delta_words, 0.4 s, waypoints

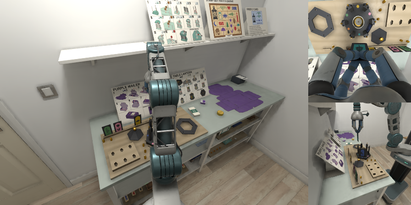R -1 414 649, 0 100 -1, -94 0 35, 5, tips 0 -12 156, 11 0 157, 0 12 157, -12 0 157. Base. Camera 752, 0 58 81, 100 0 0

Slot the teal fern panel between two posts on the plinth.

R right 2 down 53 near 3 ccw 3 close 5t500508496i485500491m500487493r514500492 B500500500
